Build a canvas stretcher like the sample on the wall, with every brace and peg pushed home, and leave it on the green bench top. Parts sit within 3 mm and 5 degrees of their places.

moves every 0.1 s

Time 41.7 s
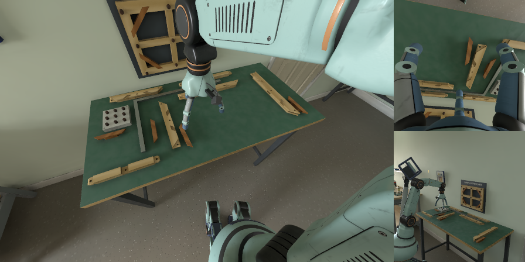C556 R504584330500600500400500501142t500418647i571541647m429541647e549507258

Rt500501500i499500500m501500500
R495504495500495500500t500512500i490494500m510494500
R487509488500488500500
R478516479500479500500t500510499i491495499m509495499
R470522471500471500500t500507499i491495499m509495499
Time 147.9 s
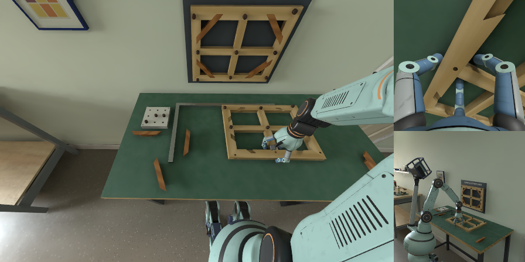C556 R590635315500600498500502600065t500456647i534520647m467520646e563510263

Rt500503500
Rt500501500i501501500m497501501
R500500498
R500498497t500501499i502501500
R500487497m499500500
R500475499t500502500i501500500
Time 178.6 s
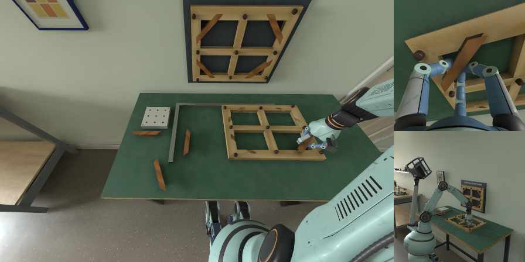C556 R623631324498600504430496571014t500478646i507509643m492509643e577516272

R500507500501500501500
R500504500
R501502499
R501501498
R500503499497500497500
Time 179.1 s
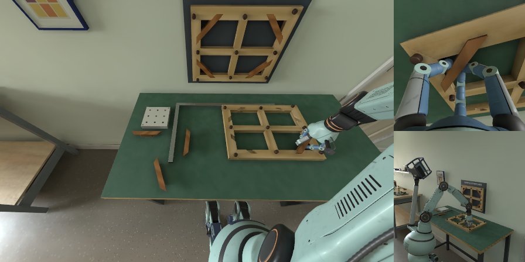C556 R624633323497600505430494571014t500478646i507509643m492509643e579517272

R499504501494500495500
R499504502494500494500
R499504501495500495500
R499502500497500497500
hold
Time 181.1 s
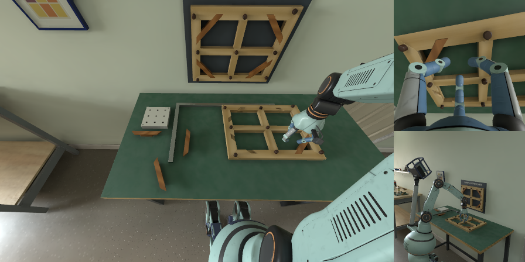C556 R602620324506600497422506562041t500471646i524514646m476514647e564509263

R435500502500490502500
R435500502500490502500
R435500502500490502500
R433501502500490502500
R434501502500490502500
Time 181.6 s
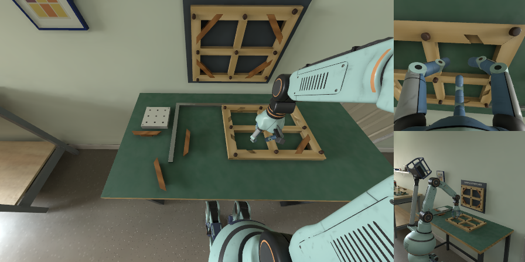C556 R567620325505600499411505546041t500471646i524514646m475514647e557507257

R434500502500490502500
R434500502501490503500
R434501502501489503500
R435501501500490502500
R434501502499490502500
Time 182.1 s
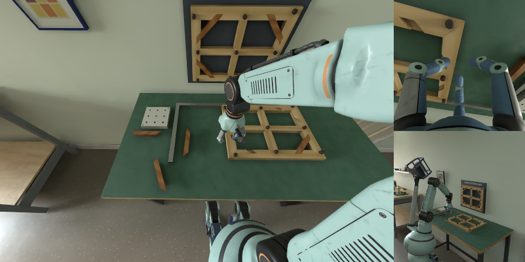C556 R532620325504600500404503528041t500471646i524514646m475514647e552508259

R434500502500490503500
R434501502500490503500
R437506501500490502500
R440512502500491502500
R455515502500493502500
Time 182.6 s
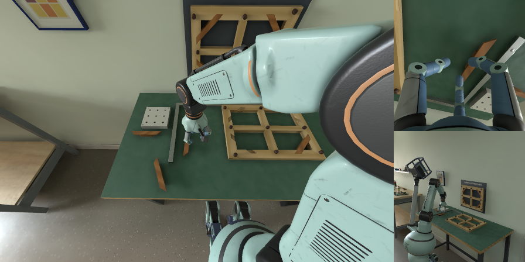C556 R498622326502600500401502511041t500471646i524514646m475514647e541513268

R471515501500495502500
R486510500
R496504500
hold
hold
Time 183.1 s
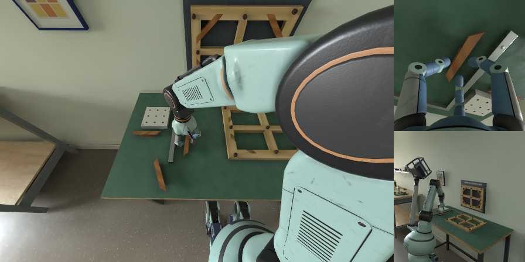C556 R490627326500600500400500506041t500471646i524514646m475514647e536515272

R498509499
R497517498
R498518498
R499515499t500505500i496498500m505497500
R500509500t500511500i490495500m510494500
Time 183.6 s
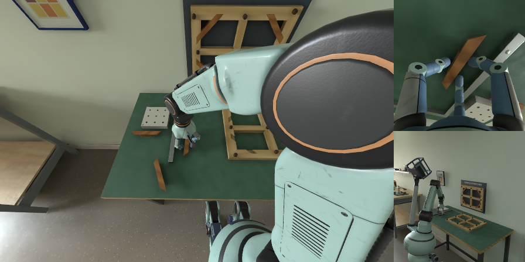C556 R490633325500600500400500506040t500472646i524514646m476514647e534517274

Rt500511500i490495500m510494500
Rt500501500i498499500m503498499
Rt500504497i496496497m505496496
Rt500508495i492493494m509493493
R500498500t500511495i491493494m509493494
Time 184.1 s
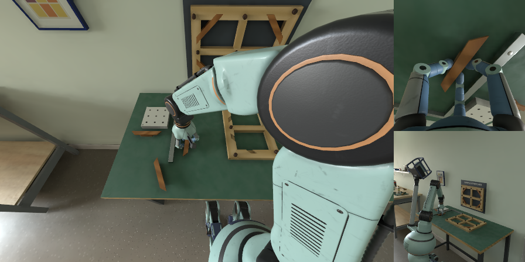C556 R490634326500600500400500506022t500478646i515510645m486510644e534517275

R500486500t500511496i493493496m507493497
R501474500499499500500t500512495i497493498m502493499
R510471503500497500500t500510496i495494497m505494497
R522477507500495500500i495494497
R540485512500492500500
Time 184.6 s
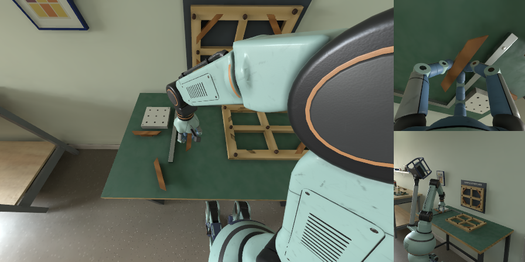C556 R494623327500600500400500502016t500478646i510509643m491509643e539514270

R555493517500490500500
R563498519500489500500
R565500519500489500500
R565500519500489499500
R564500519500489499500
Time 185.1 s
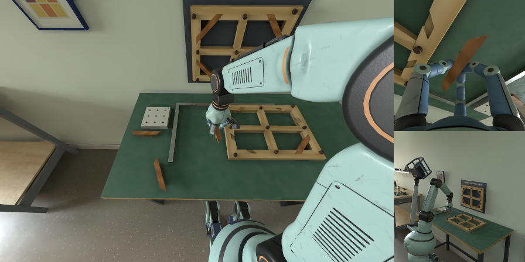C556 R526621337498600500402498482016t500478646i509509642m492509642e549511268

R565500519500488499500
R565501519500488499500
R565501520500489499500
R565501520500489499500
R565500519500489499500
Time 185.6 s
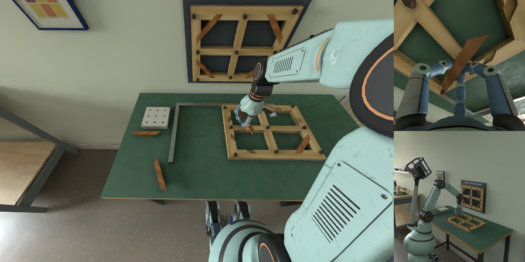C556 R561621347498600499408498462016t500478646i509509642m492509642e557514274

R565501519500489499500
R566501519500488499500
R565501520501488499500
R565501520501489499500
R564502519500489499500
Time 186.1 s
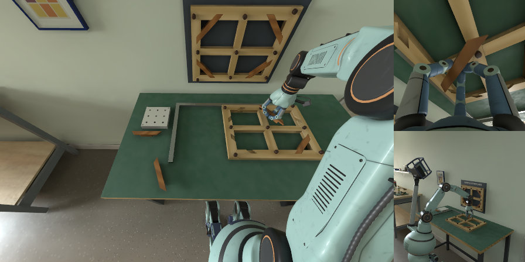C556 R595621358498600499418498443016t500478646i509509642m492509642e570523285

R563505518500489499500
R559510517500490499500
R545513513500492499500
R529514509501494499500
R513509505
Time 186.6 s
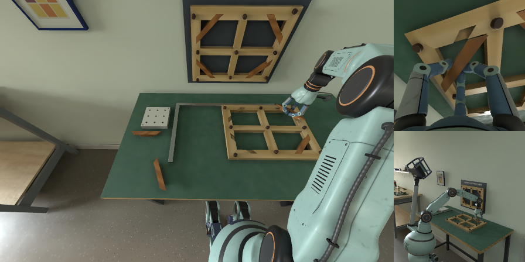C556 R622626366498600498429498430016t500478646i509509642m492509642e584536295

hold
R500501500
hold
hold
hold
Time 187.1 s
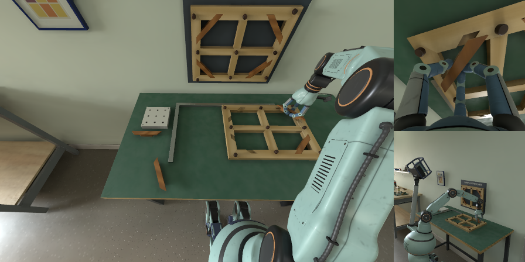C556 R623627366499600499429498430016t500478646i509509642m492509642e584537295

R501503502499500501500
R503506504
R503511503498500501500
R501512501
R500510500
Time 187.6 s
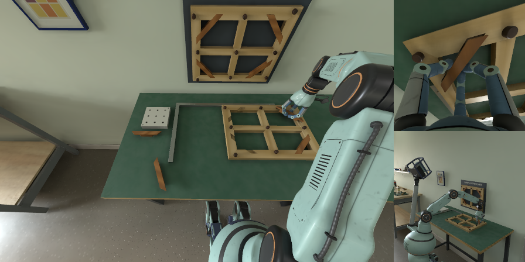C556 R624632367497600497429496430016t500478646i509509642m492509642e586540298

R500505500
R500503500500500501500
R501502501500500500500
R501502501503500497500
R499504500505500495500
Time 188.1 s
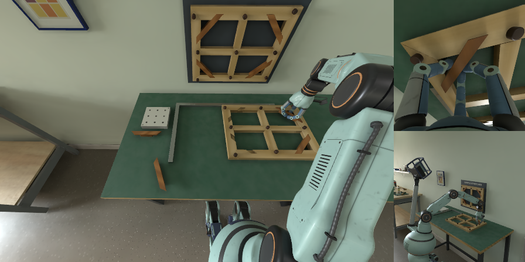C556 R624633368500600500429500430016t500478646i509509642m492509642e586540298

R499504499506500494500
R499503499505500495500
R499501499503499497500
hold
R500500500500500500500
hold
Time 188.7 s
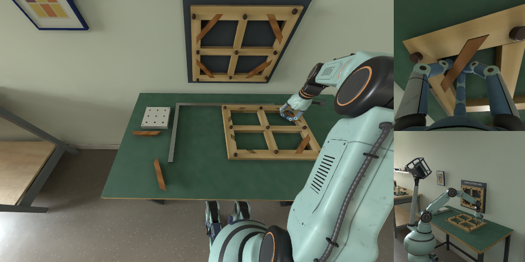C556 R624635367505600505430508429015t500478646i509509642m492509642e583536295

Rt500508497i498496498m502496498
Rt500503499i499499499m501498499
R500499500t500499500i501501500m499501500
Rt500497500i503501500m497502500
R499498499t500495500i505502501m495502501
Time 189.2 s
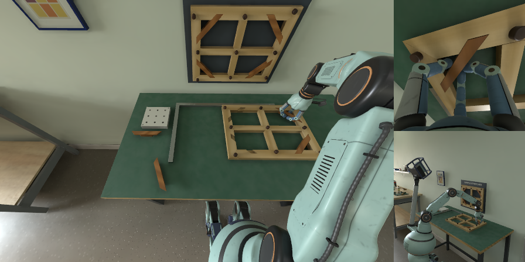C556 R624634367505600505430508429020t500475646i510510642m490511642e583536295

R499498499t500494500i512504503m488504503
R499496499t500496500i511503503m488503503
R500486500t500499500i509502503m490502503
R499475500500501500500i505501502
R493472499500505500500i503501501m497501501
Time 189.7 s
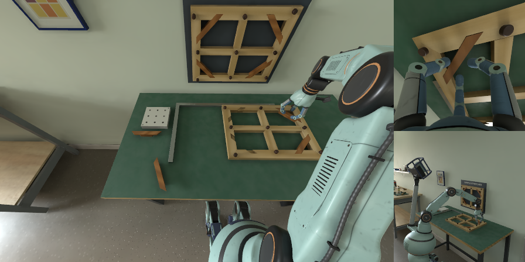C556 R623627367506600506428508431039t500471646i523514646m477514646e582533293

R483475497500509500500
R465484495499516501500
R449491492499523501500i501500500
R440496490499526501500
R437499489500527501500
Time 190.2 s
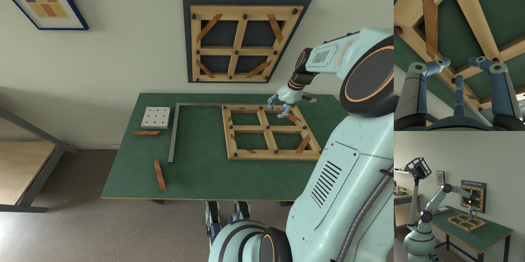C556 R600620363506600503408507461041t500471646i524514646m476514646e571524287

R438500490500526501500
R437500490499527502500
R437500490499527502500
R437500490500527502500
R436500490500527502500
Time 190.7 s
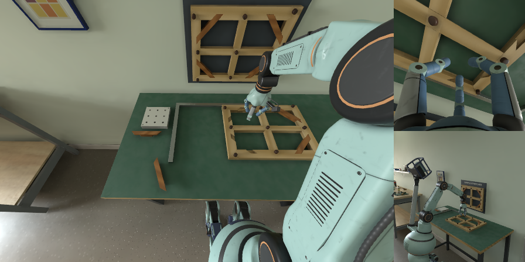C556 R565620357505600500401505511041t500471646i524514646m476514646e559518281

R437500490500527502500
R438500490500527502500
R437500490500527502500
R437500490500527502500
R437501490501526502500
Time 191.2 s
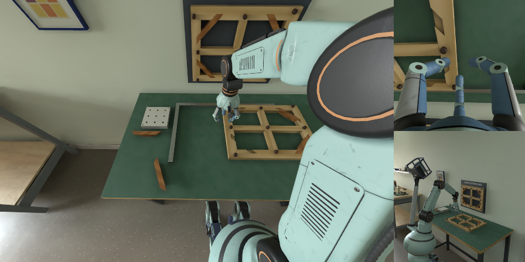C556 R532620351503600498418504558041t500471646i524514646m476514646e549517278

R437501490501527502500
R436500489500527502500
R436500489500527502500
R437501490501527501500
R437501490501527501500
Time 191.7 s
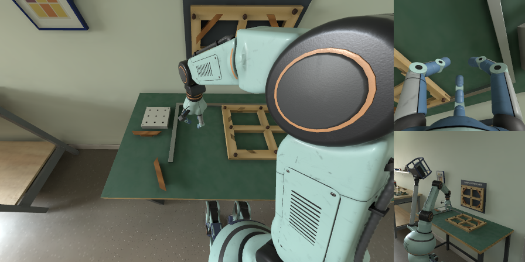C556 R498620345502600499456502590041t500471646i524514646m476514646e538519279

R437501490501527502500
R438503490501526502500
R442505490501525501500
R455507492501519501500
R470507495500513501500
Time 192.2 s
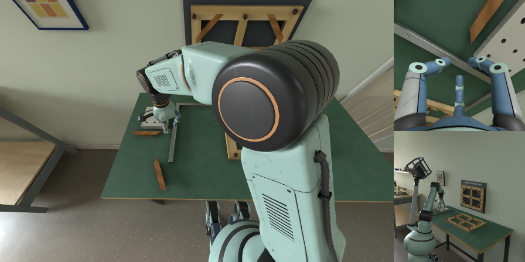C556 R469622339501600500497500600041t500471646i524514646m476514646e524525281

R486504498500507501500
R495502500
hold
hold
B500501500
B500504500
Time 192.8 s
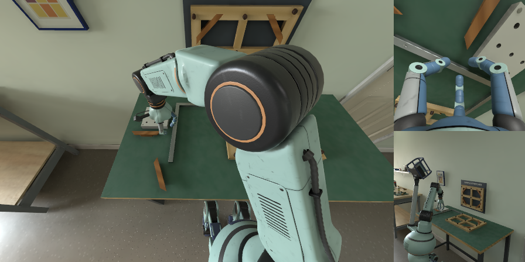C556 R466623339500600500501500600041t500471646i524514646m476514646e521527282

B500511500
B500519500
B500525500
B499529500
B499531500
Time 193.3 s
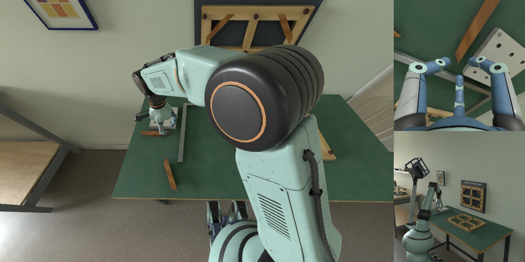C556 R466623339500600500501500600041t500471646i524514646m476514646e523527282

B499532500
B500531500
B500527500
B500521500
B500514500
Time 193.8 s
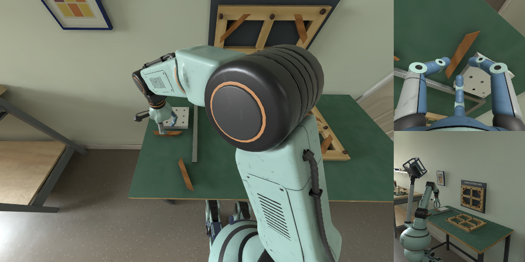C556 R467623339500600500501500600041t500471646i524514646m476514646e523527282

B500506500
hold
hold
R503508500 B500500500
R504516500500499500500
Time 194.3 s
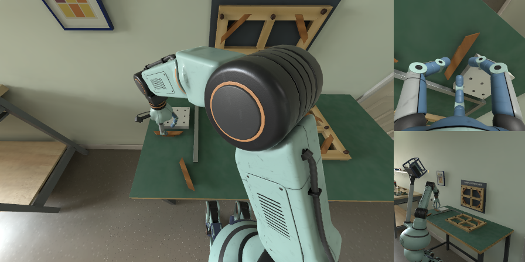C556 R467625339500600500501500600041t500471646i524514646m476514646e522527283

R503519500
R503518500
R502516500
R500513500t500506500i495497500m504497500
R500508500t500512500i490494500m509494500
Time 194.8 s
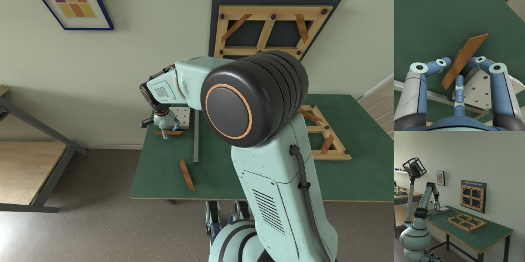C556 R468634339500600500500500600036t500475646i522513647m478513646e520529285

Rt500511500m510494500
R500500500t500502499i496498499m504498499
Rt500505497i494495496m506496496
Rt500509494i491492493m508492493
R500498500t500510495m507493495
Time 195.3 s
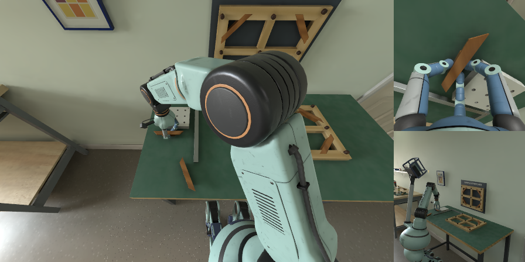C556 R468634339500600500500500600020t500478646i512509644m487509643e520530285

R500487500t500513495i494493497m506492497
R501475500t500512496i494494497m506494497
R508472498500502500500m506494497
R518476497500505500500
R536484495500508500500
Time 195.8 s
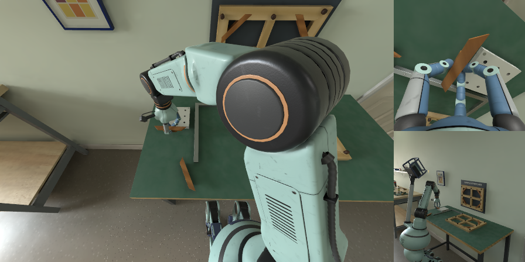C556 R474622338500600500505500600015t500479647i508509643m491509643e525524281

R552492494500510500500
R561496492500512500500
R562499491500512500500
R562500491500512499500
R562500492500512499500
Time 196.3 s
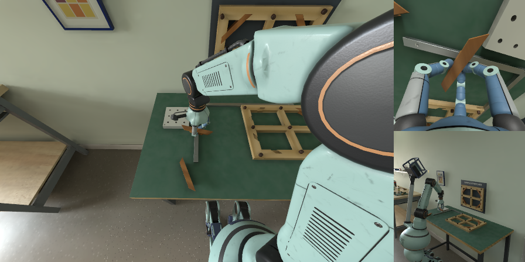C556 R506621334499600501527499596015t500479647i508509643m491509643e542514271

R563499492500512499500
R563499491500512499500
R563499491500512499500
R563500492500512499500
R562500492500512499500
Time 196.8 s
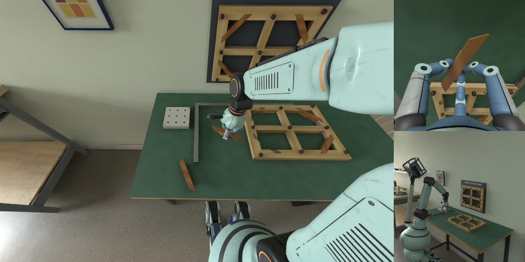C556 R540621329499600502548499588015t500479647i508509643m491509643e553508261

R562500492500512498500
R563500491499512498500
R563500492499511499500
R561505492500511499500
R557510492500511498500
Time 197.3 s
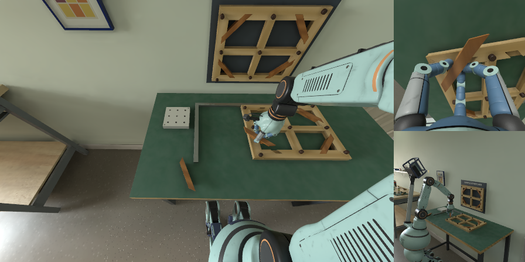C556 R573623325500600502566499575015t500479647i508509643m491509643e557507257

R544512494500509498500
R529512497500506499500
R514508499
R504503500
hold
